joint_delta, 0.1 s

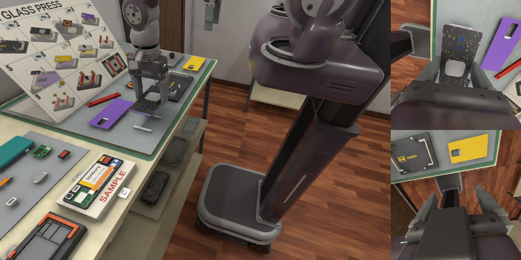R joints -7 -3 29 125 0 29 7, 313 -156 1057, 0 0 -100, 0 -100 0, 94. L joints 1 31 30 105 0 15 -91, 397 197 924, -1 0 -100, 100 1 -1, 72. Torso joints 793. Base. Camera 141 636 1253, 18 -71 -68, -95 -30 6

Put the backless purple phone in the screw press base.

R500500500500501500499500 L402496492495514518583490 B500500500
